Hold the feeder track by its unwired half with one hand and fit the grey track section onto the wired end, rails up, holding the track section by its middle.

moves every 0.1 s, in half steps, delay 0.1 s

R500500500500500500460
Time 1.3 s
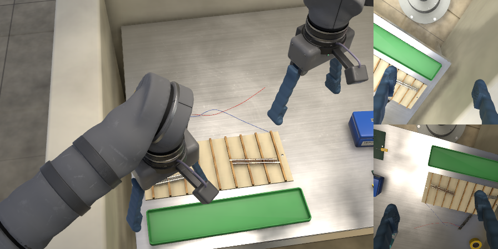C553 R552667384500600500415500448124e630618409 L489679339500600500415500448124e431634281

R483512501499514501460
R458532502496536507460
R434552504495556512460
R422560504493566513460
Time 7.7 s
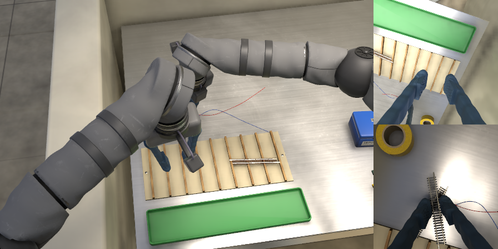C553 R494733437490597521585497552014e583667404 L491697374502599514403505475028e437643300

R512510584513562504500 L505566603516526504500
R512510584514562505500 L505566603516526504500
R514512584514560505500e448496468 L505568603517524505500
R514514582516558506500e439500460 L505570600517524505500e531536546
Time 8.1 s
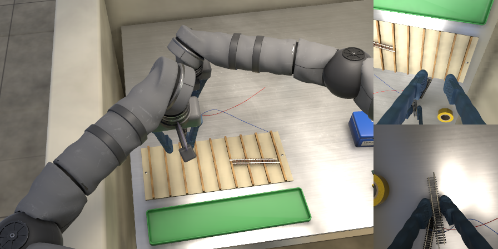C553 R497735451498595530599497517014e576664401 L491708392503598521401505491028e441650308

R511518568514548505500 L505572600517524505500e534528545
R506520549513536504500 L505570600517524505500e537522545
R505518527 L507572599514522505500e540508548
L505570592514520505500e541486549
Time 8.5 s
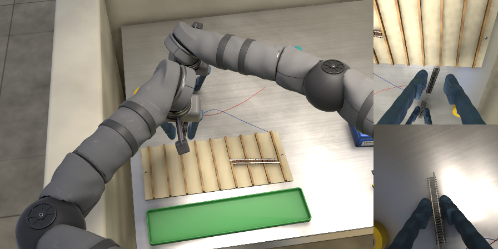C553 R498738462504593536599499489014e565664394 L492721409504596529400503505028e447655317

R500504503 L502548565512514505500e530478536
L500524535509508503500e515484516
hold
L500500503
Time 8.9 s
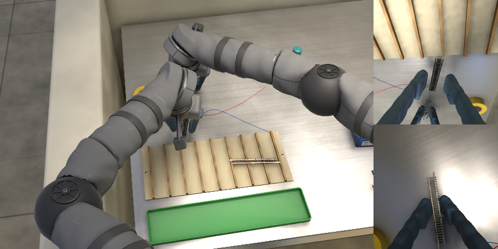C553 R499739463505593537599500488014e563665392 L493728419504594534401500513028e453653324

hold
hold
hold
L499524507
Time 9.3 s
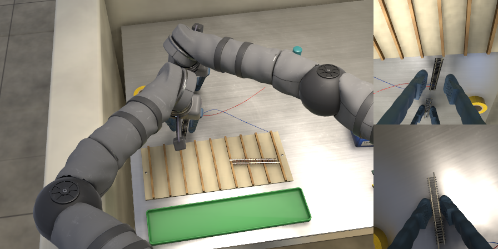C553 R499739463505593537599500488014e563665392 L493728419504594534401500513028e453653324

L498546511
L499558513503500500500
L497550509
R500500500 L499538504
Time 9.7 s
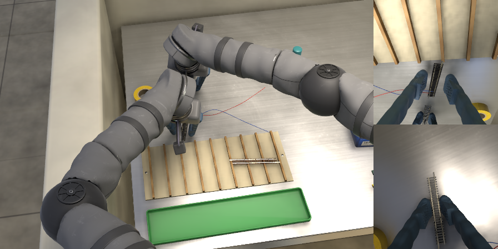C553 R499739463505593537599499488014e563665392 L493735421505594535401500513028e454656325

L500528503
L500518503
hold
hold
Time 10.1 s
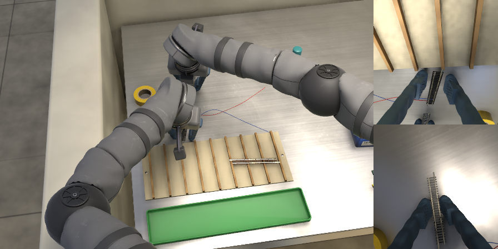C553 R499739463505593537599500488014e563665392 L493740422505593535401500513028e455660325

hold
L500504500500500500490
L500504500500500500490
L500504500500500500490
